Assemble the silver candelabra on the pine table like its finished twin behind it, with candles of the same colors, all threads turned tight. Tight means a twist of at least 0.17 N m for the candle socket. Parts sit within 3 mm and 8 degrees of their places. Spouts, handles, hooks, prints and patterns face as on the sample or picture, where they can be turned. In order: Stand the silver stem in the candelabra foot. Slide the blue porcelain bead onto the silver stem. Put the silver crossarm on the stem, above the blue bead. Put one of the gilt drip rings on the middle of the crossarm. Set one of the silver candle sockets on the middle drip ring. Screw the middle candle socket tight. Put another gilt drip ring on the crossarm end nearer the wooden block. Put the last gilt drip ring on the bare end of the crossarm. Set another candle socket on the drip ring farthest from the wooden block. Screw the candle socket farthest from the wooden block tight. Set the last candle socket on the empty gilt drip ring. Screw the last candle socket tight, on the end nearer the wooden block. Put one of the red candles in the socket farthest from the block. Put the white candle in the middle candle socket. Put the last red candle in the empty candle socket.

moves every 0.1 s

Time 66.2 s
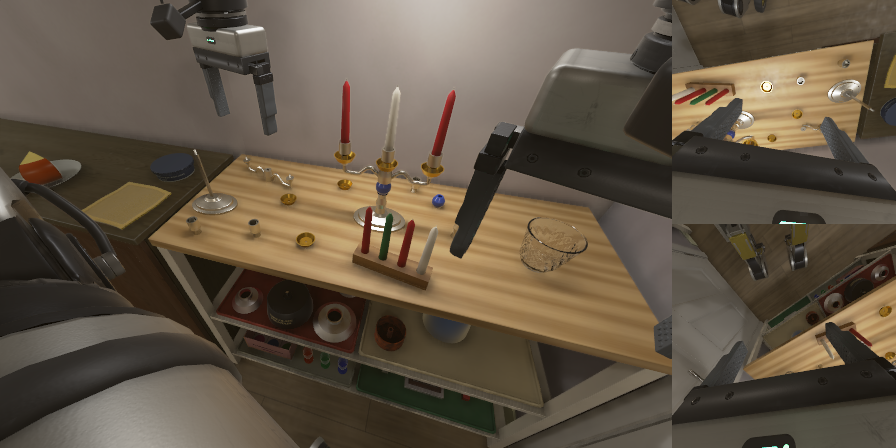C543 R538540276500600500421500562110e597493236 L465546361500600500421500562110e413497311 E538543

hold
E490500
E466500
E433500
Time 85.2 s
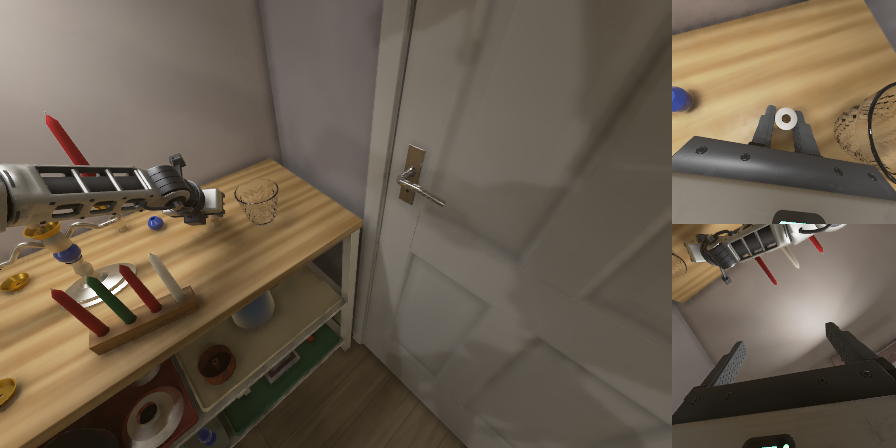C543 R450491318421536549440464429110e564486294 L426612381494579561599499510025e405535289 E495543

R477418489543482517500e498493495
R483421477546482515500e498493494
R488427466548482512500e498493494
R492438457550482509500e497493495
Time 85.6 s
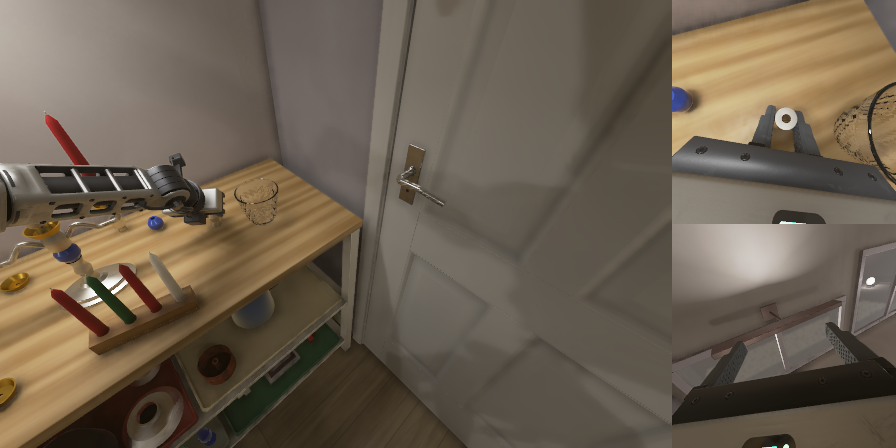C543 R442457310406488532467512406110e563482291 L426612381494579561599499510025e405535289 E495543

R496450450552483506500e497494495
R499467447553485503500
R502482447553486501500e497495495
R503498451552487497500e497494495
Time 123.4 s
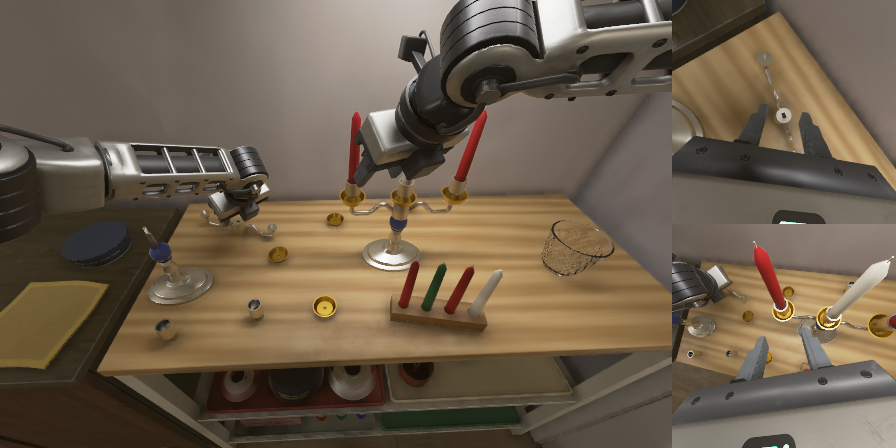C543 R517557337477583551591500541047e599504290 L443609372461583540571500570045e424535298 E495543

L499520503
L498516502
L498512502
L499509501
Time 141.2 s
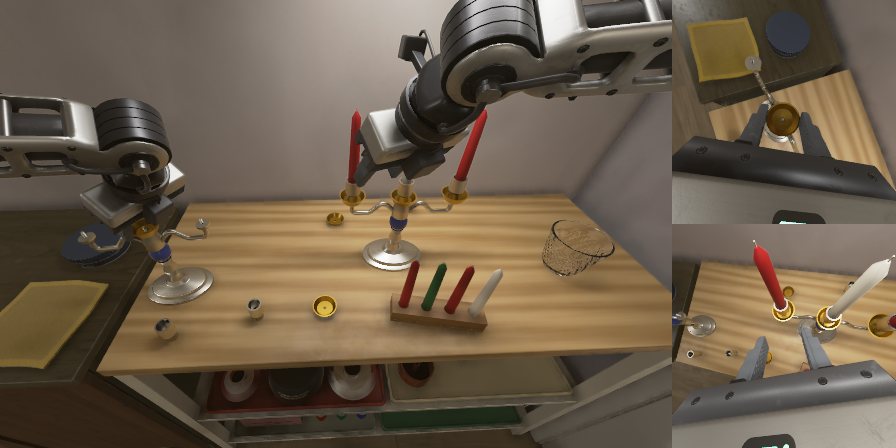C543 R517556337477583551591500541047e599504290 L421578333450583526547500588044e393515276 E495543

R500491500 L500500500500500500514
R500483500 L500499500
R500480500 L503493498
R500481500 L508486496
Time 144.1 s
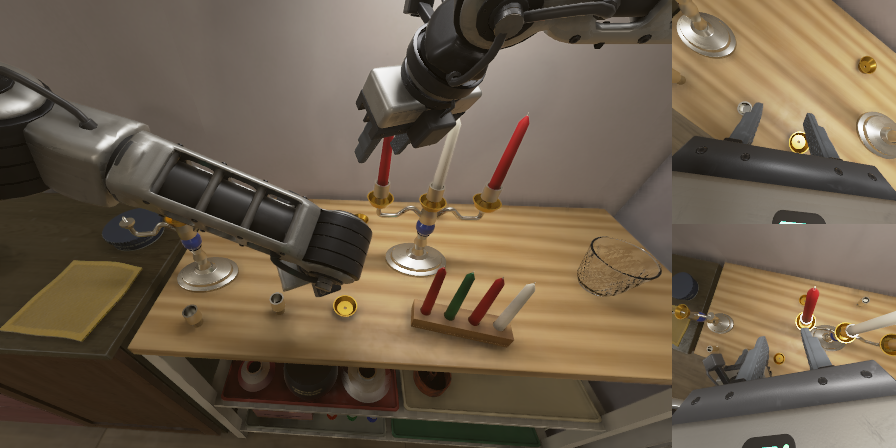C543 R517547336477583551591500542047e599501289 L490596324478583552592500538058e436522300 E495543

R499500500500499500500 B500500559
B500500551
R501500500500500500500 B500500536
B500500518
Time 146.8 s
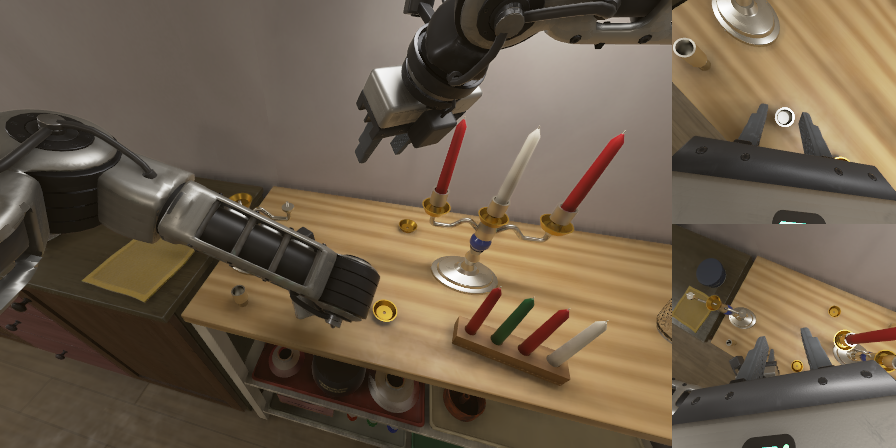C543 R517547336476583551591500542047e599501289 L494611323479583552593500538045e442532301 E495543

L500512502
L499509501
hold
hold
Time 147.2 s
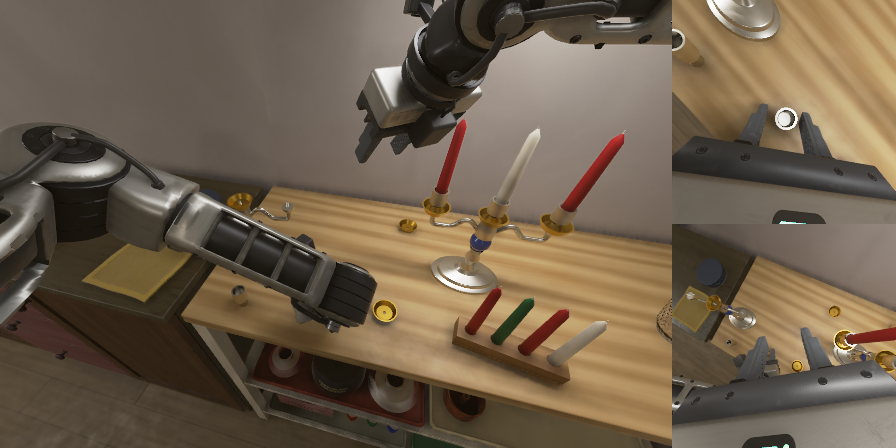C543 R517547336476583551591500542047e599501289 L493615323479583552593500537045e442535301 E495543

hold
L500500500500500499460
L500500500500500500460
L500500500500500500460
L501500500500500500490
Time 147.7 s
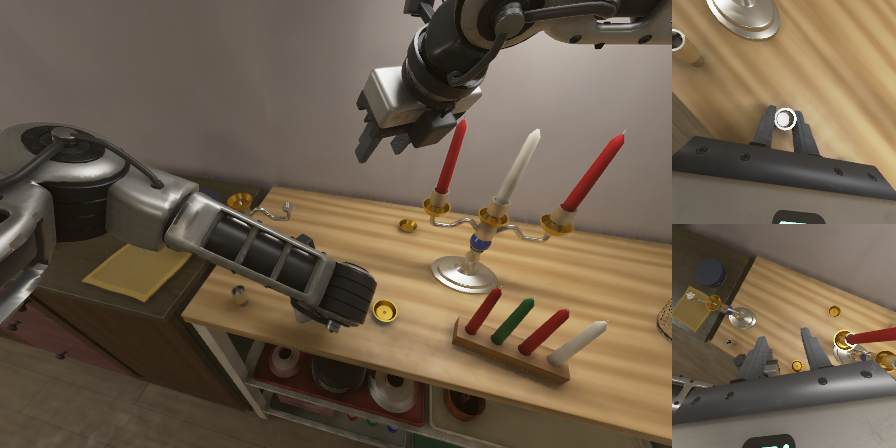C543 R517547336476583551591500542047e599501289 L493615323479583552593500537024e442535301 E495543

L500500500500500500490
L500500500500500500490
hold
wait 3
L500491500e500490501
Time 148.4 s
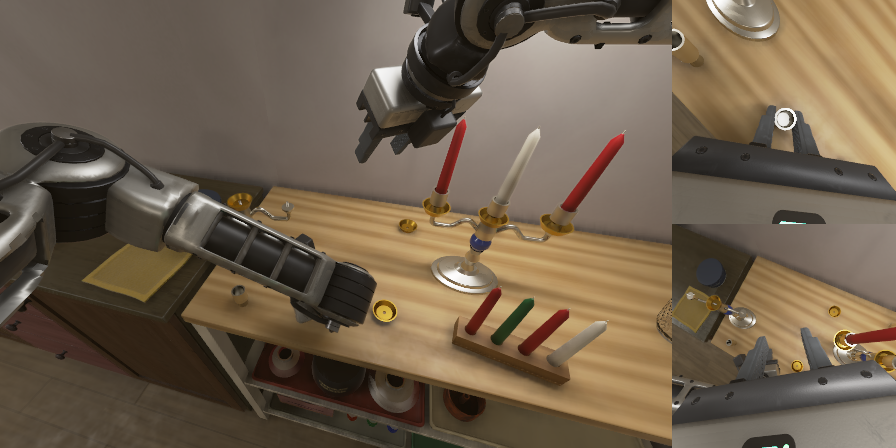C543 R517547336476583551591500542047e599501289 L493615323479583552593500538024e442535301 E495543

L498481501
L492470505
L483463509
L475461514
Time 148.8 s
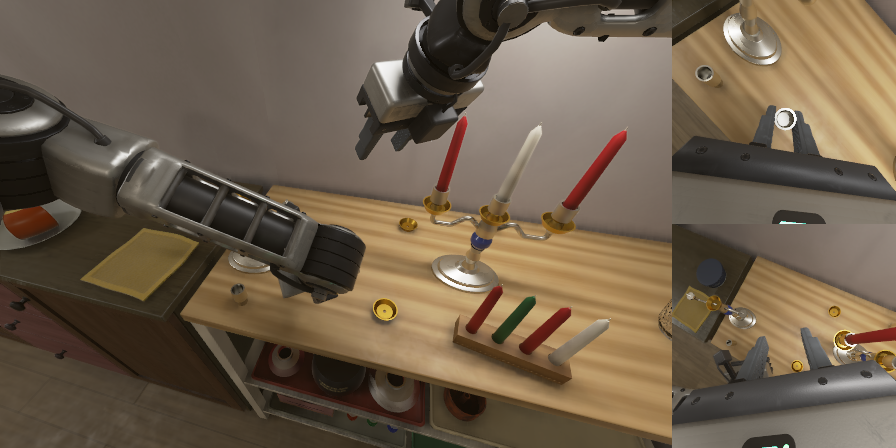C543 R517545337476583551591500542047e599500288 L488600326479583552593500537024e436525300 E495543

L469461518
L467462520
L466462520e466474484
L466462519
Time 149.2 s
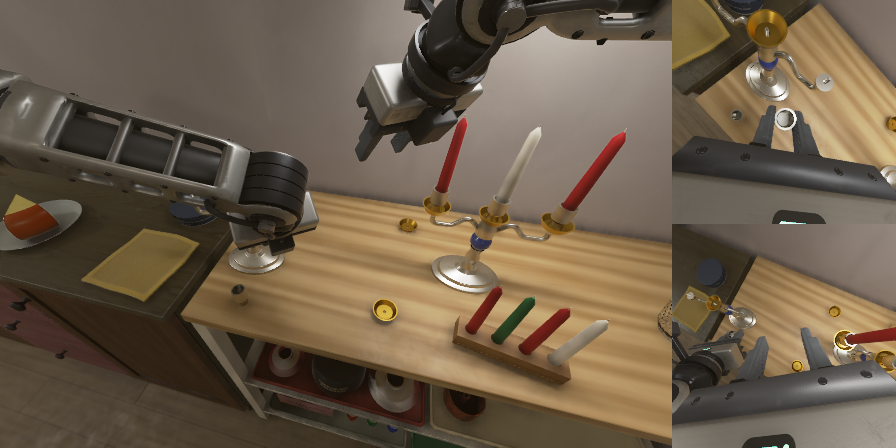C543 R517546336476583551591500542047e599501289 L474584335479583552593500537024e420515294 E495543

L467463519
L473470516
L480477512
L488485507
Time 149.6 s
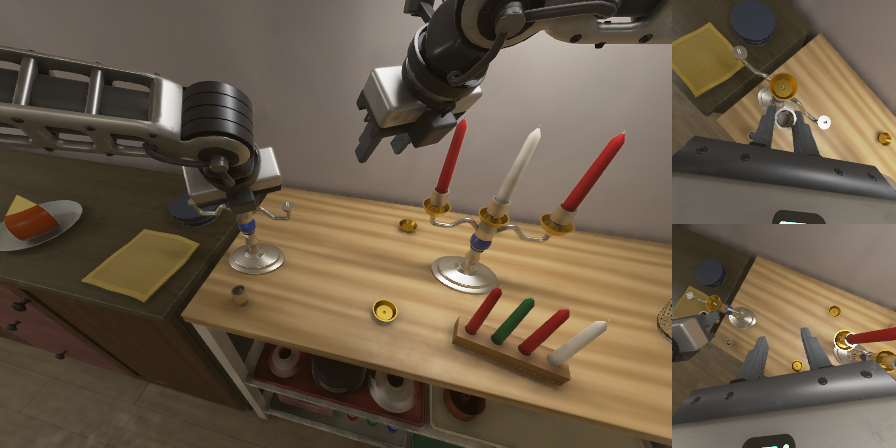C543 R517547336476583551591500542047e599501289 L463573341479583552593500537024e410509287 E495543

L493492504
L497497502
hold
L500500500
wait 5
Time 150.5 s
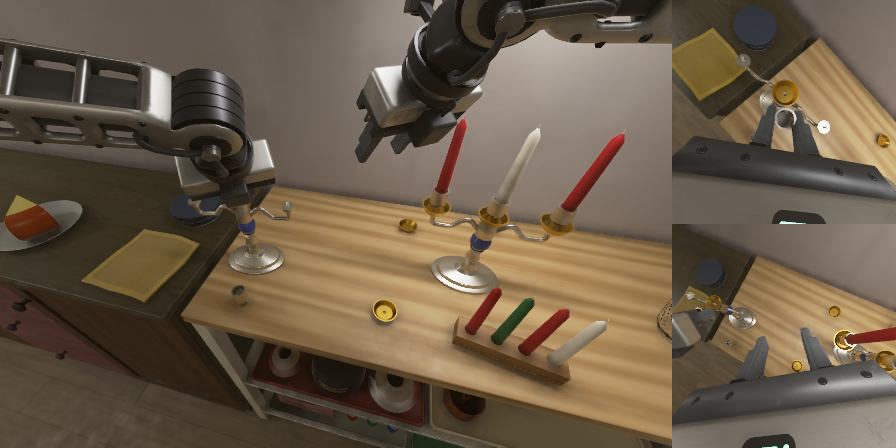C543 R517547336476583551591500542047e599501289 L462570342479583552593500538024e408508286 E495543

L497500507
L494501514
L492502518
L491501520
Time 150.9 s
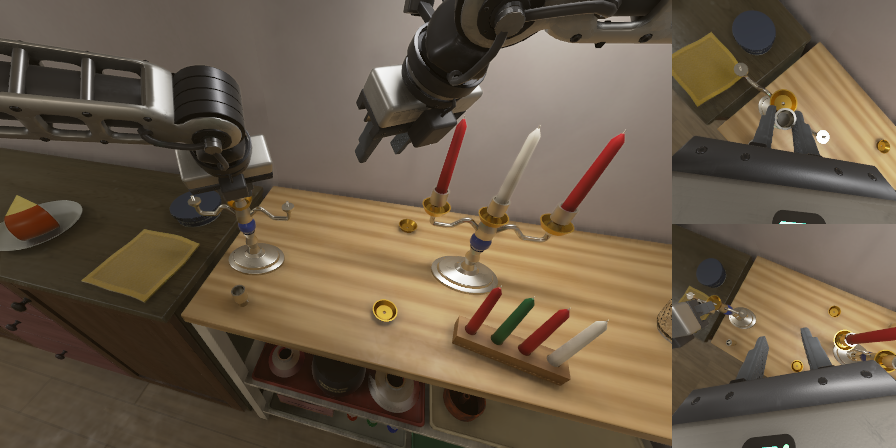C543 R517547336476583551591500542047e599501289 L459571347479583552593500538024e408509287 E495543

L493500517
L495501511e502499501
L498503505
L500505501
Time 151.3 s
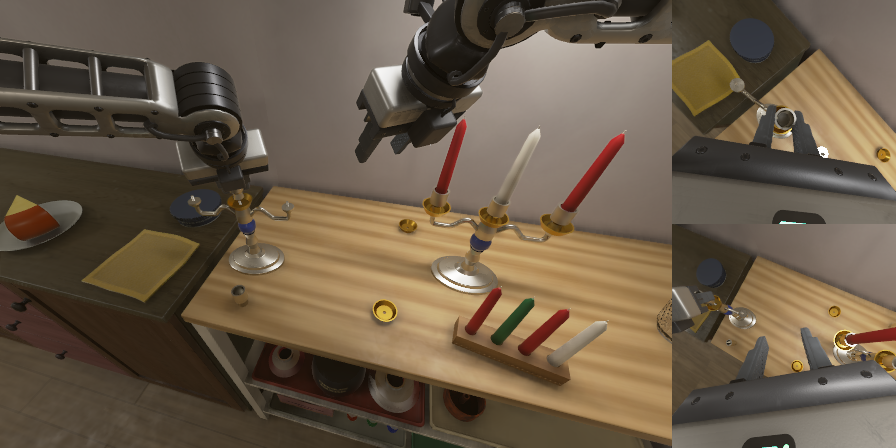C543 R517547336476583551591500542047e599501289 L457571352479583552593500538024e409510287 E495543

L500508499
L500509500
L500506500
L500502500
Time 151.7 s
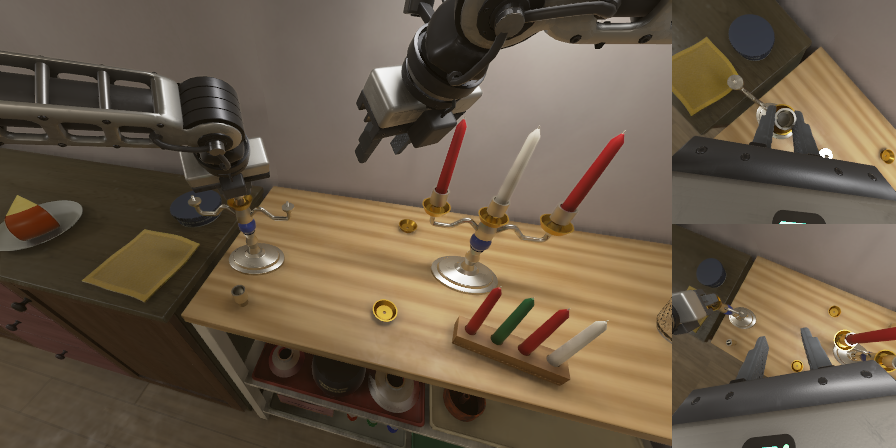C543 R517547337476583551591500542047e599501289 L457575352479583552593500538024e409511288 E495543

hold
hold
L500500500
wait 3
L500500500500500500512
hold
hold
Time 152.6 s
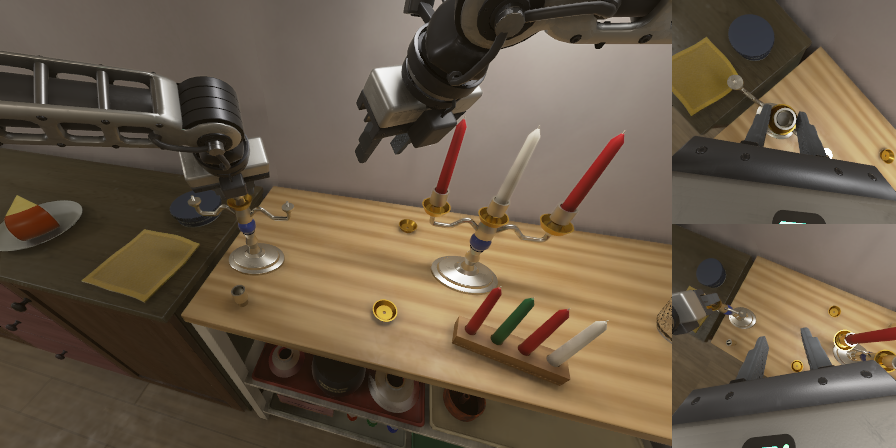C543 R517547336476583551591500542047e599501289 L457575352479583552593500538036e408511288 E495543

hold
R497503499500500500461 L500501500497500499500
R490512496501501500500 L501502500490500496500
R481522494503502501500 L501503499484500493500
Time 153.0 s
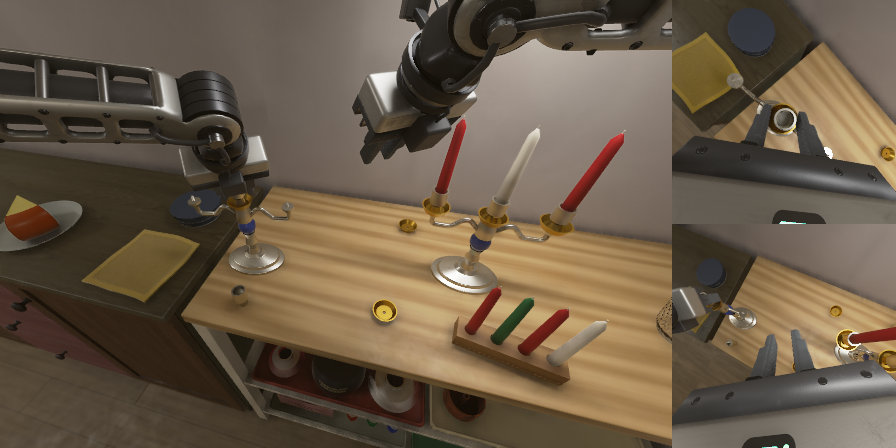C543 R515549336477583551591500541006e598501290 L457575352481587546593500538036e408512288 E495543

R473531492504503501500 L501503498482500492500
R468537492505504502500 L500502498482500493500
R466539494505504502500 L500501498483500493500
R467540496505504502500e457514523 L501501498483500493500
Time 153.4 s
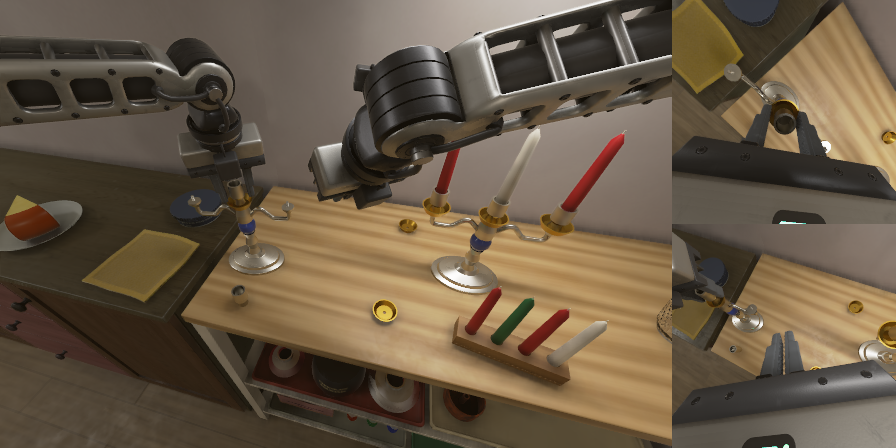C543 R502564333478578558593499536005e584504299 L457576351492597521593500538036e410515290 E495543

R467541500505504502500e455518521 L501501498482500493500
R468541504505504502500e455523518 L501501498484508494483
R469541507505505502500 L500500499492528497500
R469541510505505502500 L500500499498545500500
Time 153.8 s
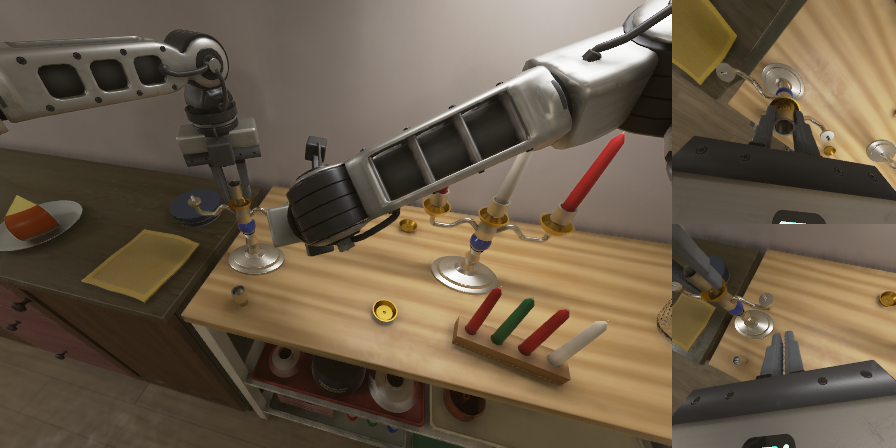C543 R489580334480574564595499531005e564514308 L458576350500600500596500528024e414518292 E495543

R470540514505504502500 L500500500500552500500
R472540517505504502500 L500500500500553500500
R474540520505504502500e466534500 L500500500500552500490
R476537520505503502500e469530496 L500500500500552500500e500500500
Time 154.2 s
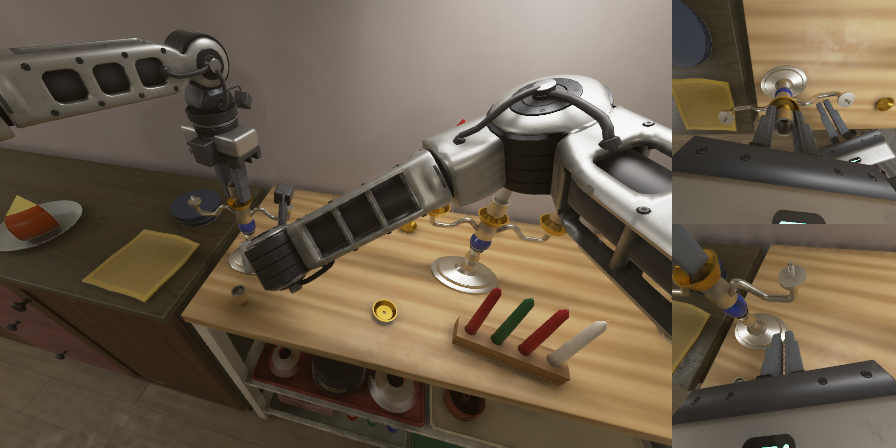C543 R475601341483567572597500524005e548530309 L458577350500600500583500445024e414520293 E495543

R482528517504502501500 L500500500500552500500
R489519513502502501500 L500500500500552500500
R495512509 L500500500500552500500
R499509505 L500500500500553500500
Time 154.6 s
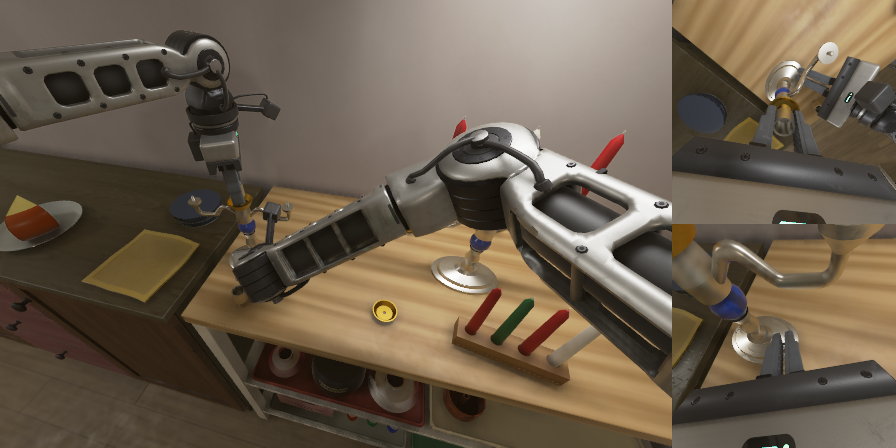C543 R469610347484564575598500521005e540539308 L458576350500600500519500402024e414521293 E495543

R500509504 L500500500500553500500
R500508503 L500500500500552500500
R500506503 L500500500500552499500
R500504502 L500500500500552499500
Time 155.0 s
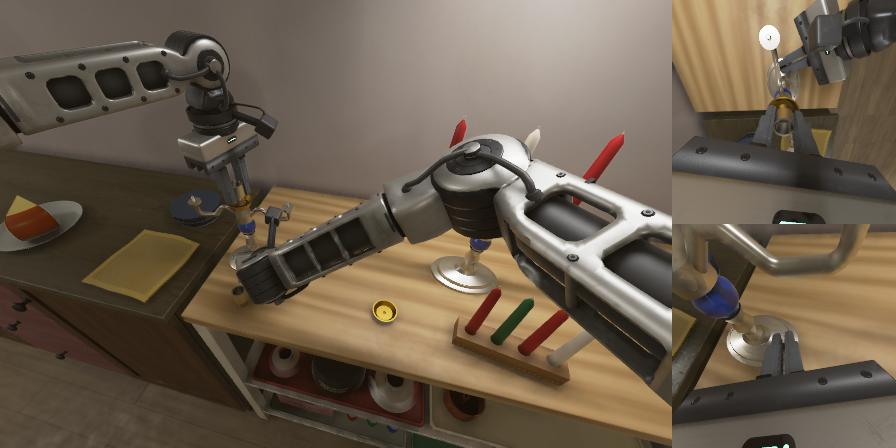C543 R469614348484564575598500521005e540541307 L458577350500600500443500418024e414522293 E495543

L500500500500552500500
L500499500500552500500
L500499500500552499500
L500499500500552499500e500498500
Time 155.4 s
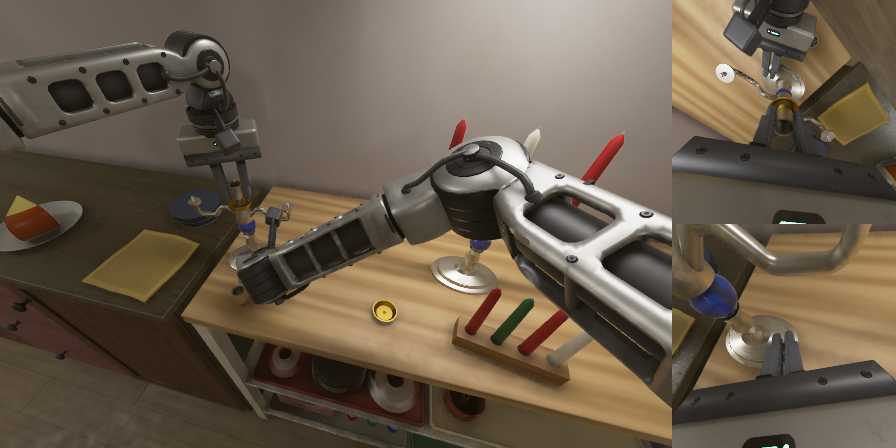C543 R469614349483564575598501521005e540541307 L457577350500600500402500482024e413524293 E495543

L500499500500553500500
L500499500500536500512
L500499500500494499500
L500500500500460500500
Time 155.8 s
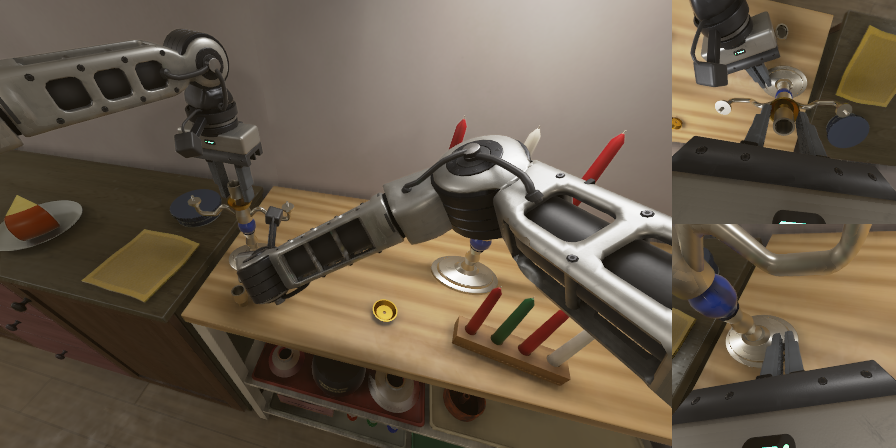C543 R469614349483564575598501521005e540541307 L458576350500600500405500530036e413523293 E495543

L500501500499448500500
L500500500499446500500
L500500500500446500500
L500500500500446500500
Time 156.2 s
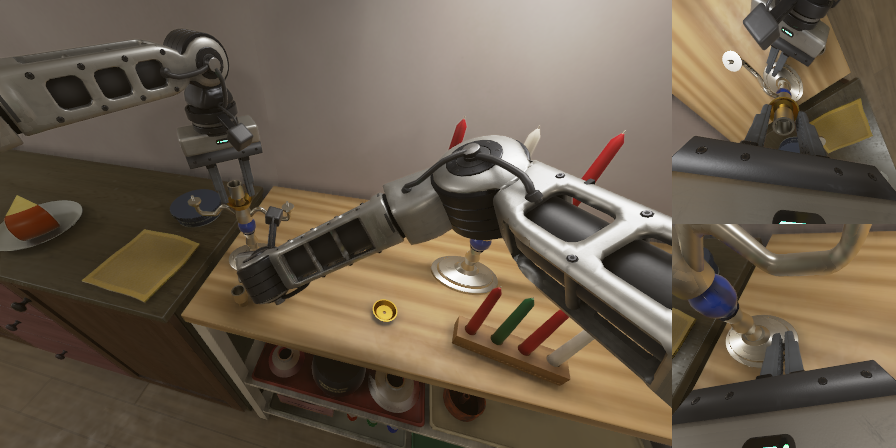C543 R469614349483564575598501521005e540541307 L458576350500600500416500446036e414523293 E495543

L500500500500446500500
L500500500500446500500e500494499
L500501500500446500500
L500500500500446500500
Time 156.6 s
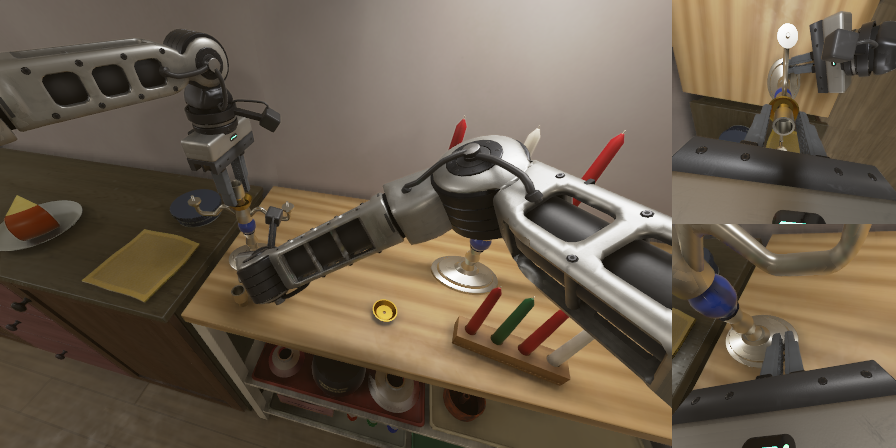C543 R469614349483564575598501521005e540541307 L457576350500600500483500402036e414521293 E495543

L500500500500446500500
L500500500500446500500
L500500500500446500500
L500500500500446500500
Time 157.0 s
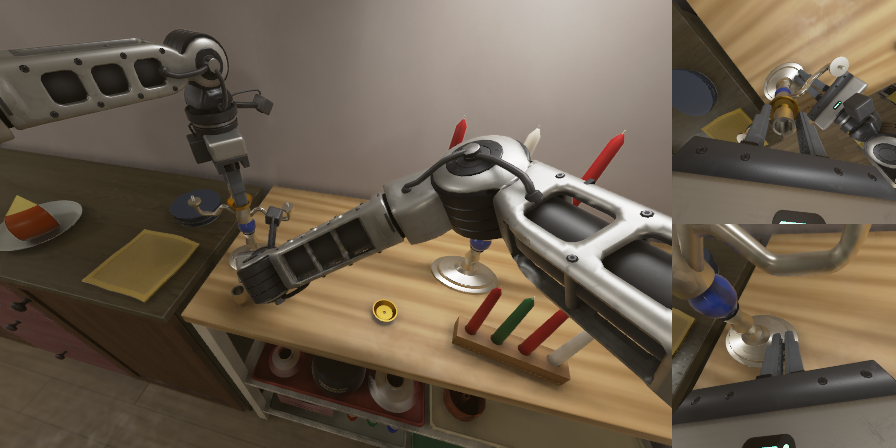C543 R469614349483564575598501521005e540541307 L457576350500600500560500420036e414520293 E495543

L500500500500446500500
L500500500500446500500
L500500500500446500500e502495501
L500500500499446500500
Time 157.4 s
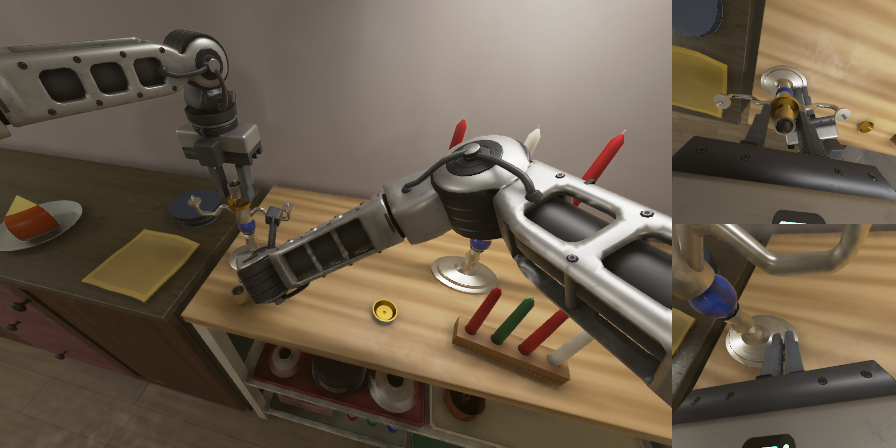C543 R469614349483564575598501521005e540541307 L457576350500600500599500490036e414519293 E495543

L500500500500446500500
L500501501500446500500
L500500501500446500500
L500500500500446500500e502494500
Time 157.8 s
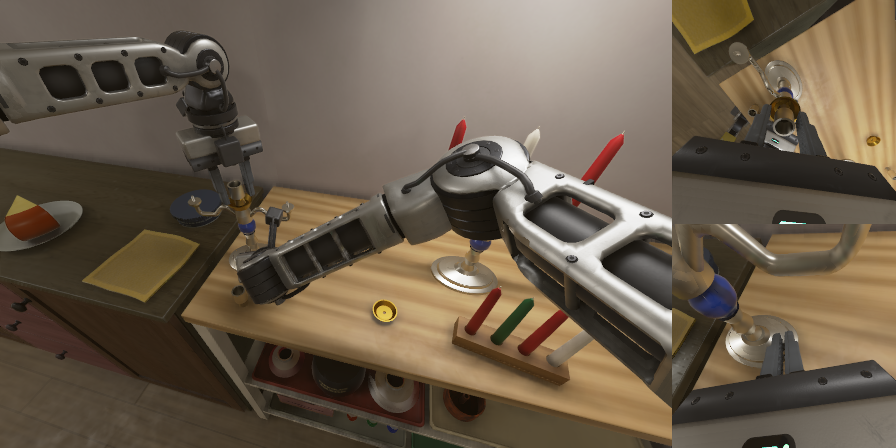C543 R469614349483564575598501521005e540541307 L458576350500600500575500566036e414518293 E495543

L500500500500446500500
L500500500500446500500
L500500500499446500500
L500500500499446500500
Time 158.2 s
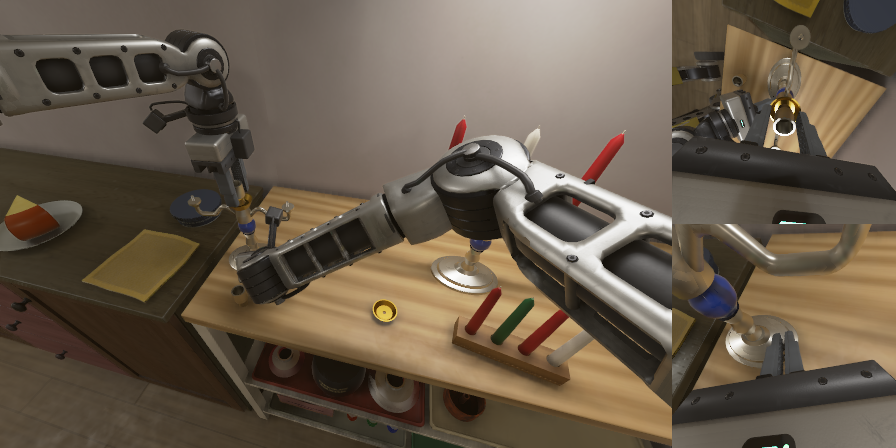C543 R469614349483564575598501521005e540541307 L458576350500600500503500600036e415515292 E495543

L500500500500446500500
L500500500500455500500
L499500500500475500500
hold
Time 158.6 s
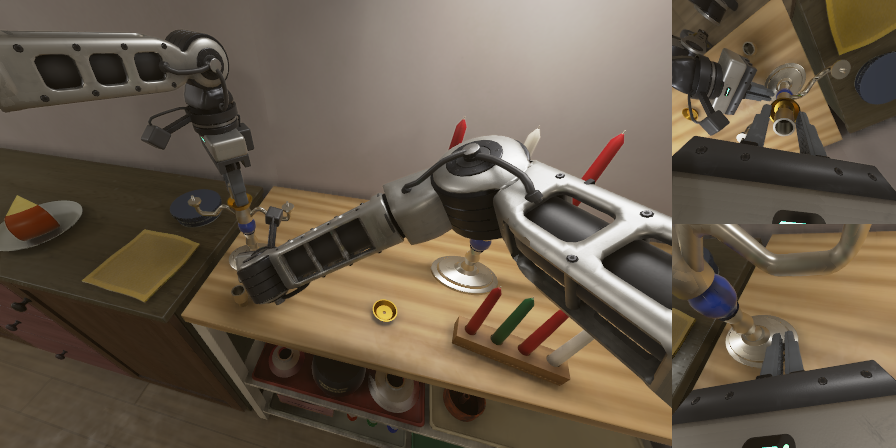C543 R469614349483564575598501521005e540541307 L457576350500600500444500583036e415514292 E495543

hold
R499502500 L500500500500523500483
R499504500 L500500500500546500500
R500505500 L500501500500554500500e500502501
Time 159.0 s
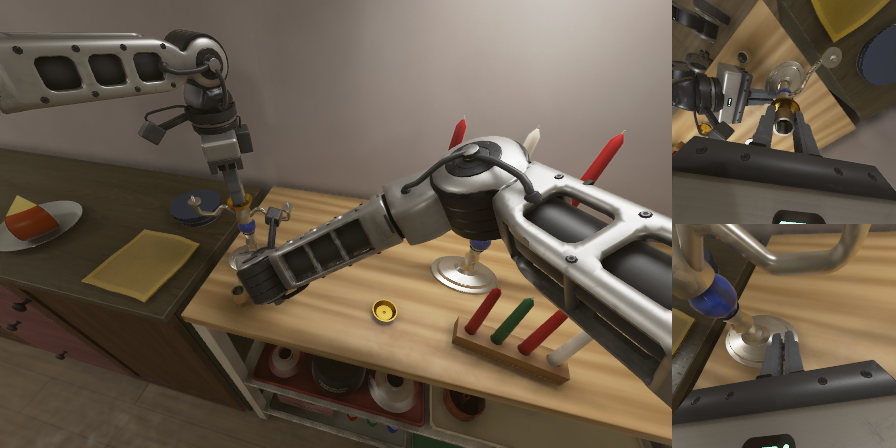C543 R469614349484564575598500521005e539542307 L457576350500600500474500597024e415515292 E495543

R500506500 L501501500500554500500
R500507500 L501501500500554500500
R500507500499500499500 L501500500500555500490
L500500500500555500500
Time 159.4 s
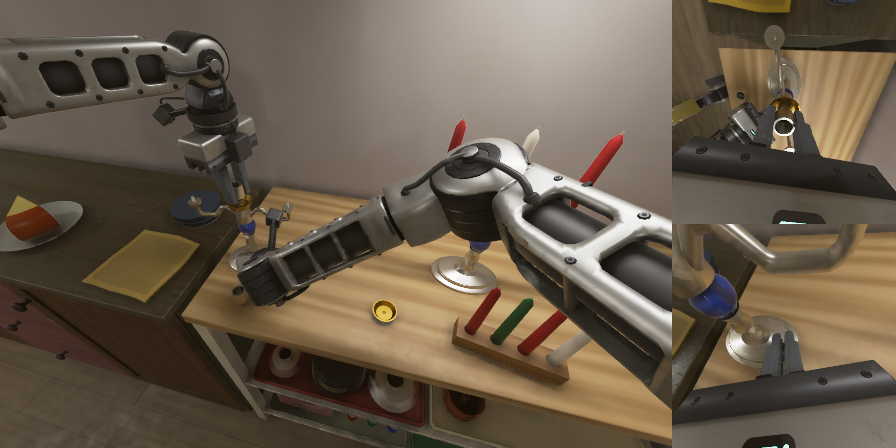C542 R469614349483563576598501521005e539542307 L457576351500600500543500590024e415517293 E495543

L500500499500555499500
L500500499500555499500
L500500499500554500500
L500500499500554499500
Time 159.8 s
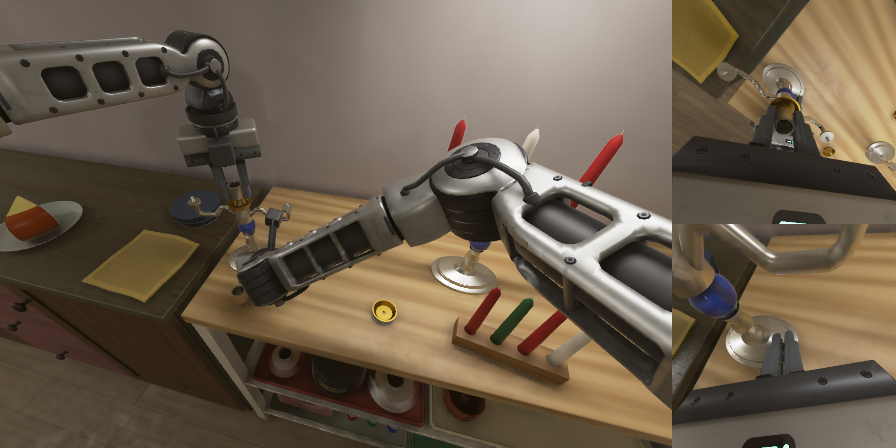C542 R468614349483563576598501521005e539542307 L457576350499600500598501520024e414519293 E495543

L500500499500555499500
L500500499500555500500e499499499
L500500499500554499500
R500507500 L500500500499554499500
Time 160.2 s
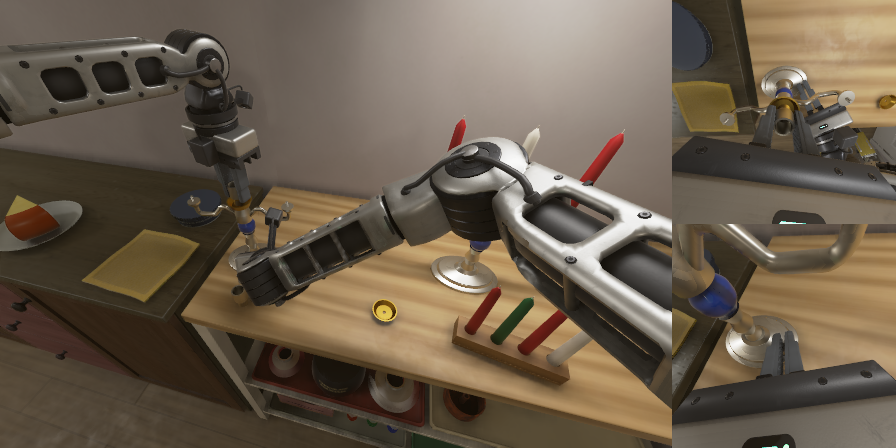C542 R468614349483563576598501521005e539542307 L457576350500600500581501442024e414519293 E495543

L500500500499555500500
L500500499500555499500
L500500499500552499500
L500500499499539500500
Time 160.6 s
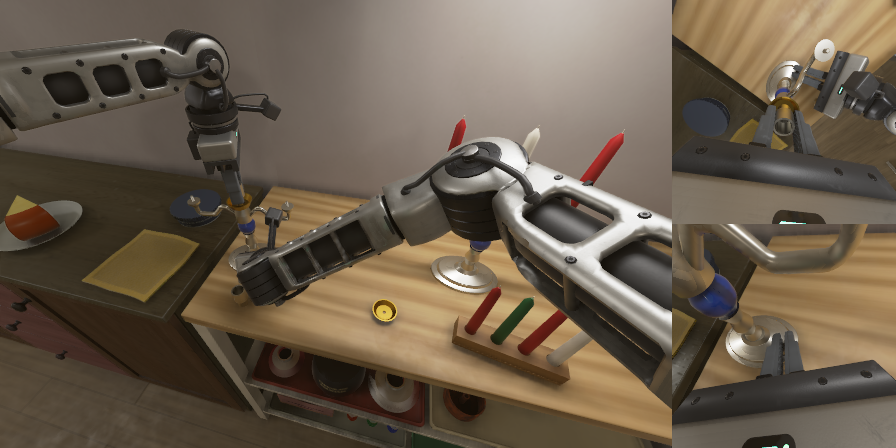C542 R468614349483563576598501521005e539542307 L457576350500600501514501401024e414521293 E495543

L500500500499525500500
L500500500500519499500
L499500500500518500500
L499500500499518500500
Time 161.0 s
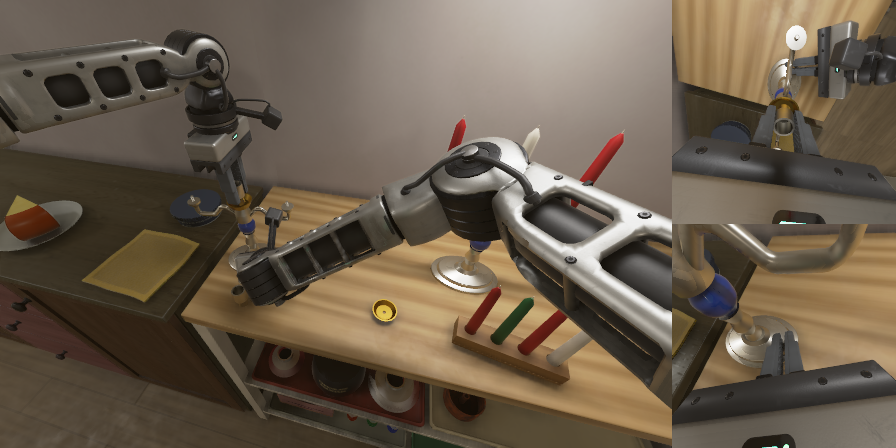C542 R468614349483563576598501521005e539542307 L457576350500600501480500402024e414522293 E495543

L499500500499520500500
L500500500500532500500
L500500500500546500500
L500500500499553500500
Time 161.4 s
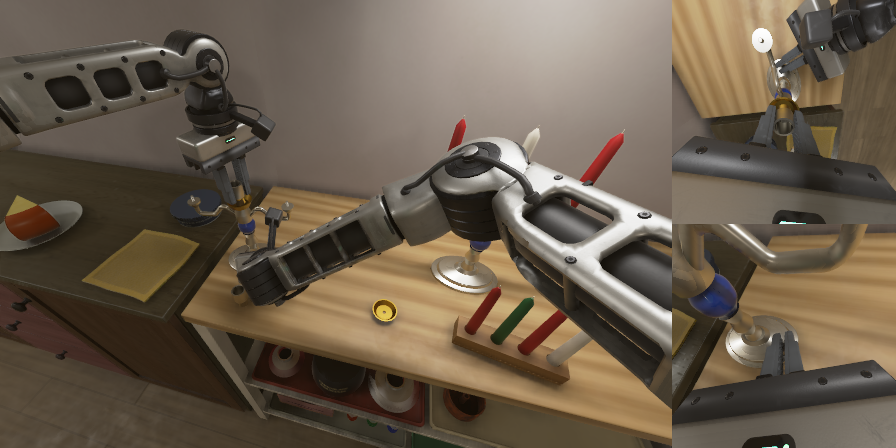C542 R468614349483563576598500521005e539542307 L457576350500600501436500423024e413523293 E495543

L500500500499554500500e500498499
L500500500500554500500
L500500500500554500500
L500500500500554500500
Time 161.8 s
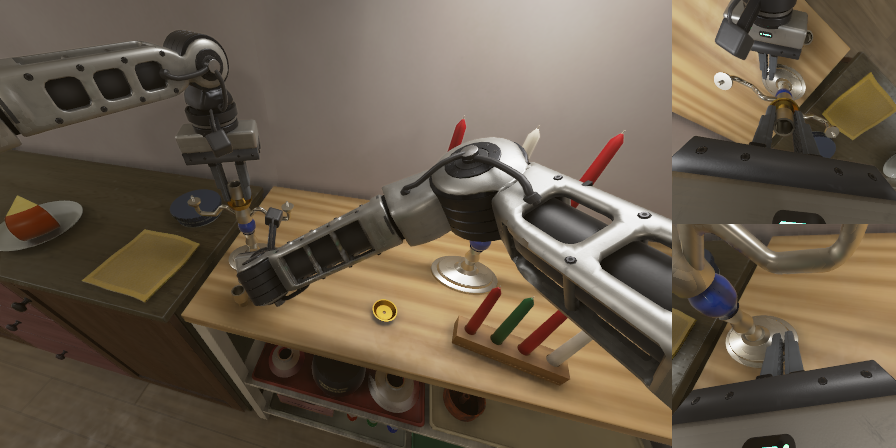C542 R469614349483563576598500521005e539542307 L457576350500600500401500484024e413523293 E495543

L500500500500546500511
L500500500500509500500
L500500501500468500500
L499501502499449500500
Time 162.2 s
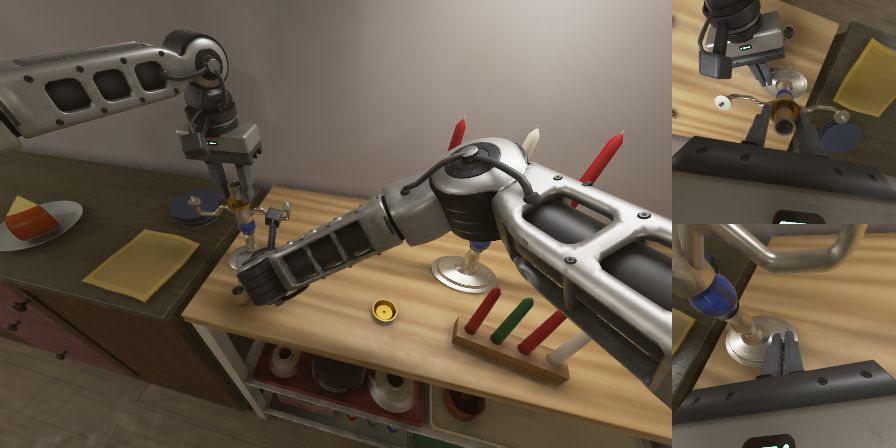C542 R468614349483563576598500521005e539542307 L457576350500600500402500519035e413523293 E495543

L499501501499446500500
L500501501500446500500
L500501501500446500500e500494499
L500501501500446500500
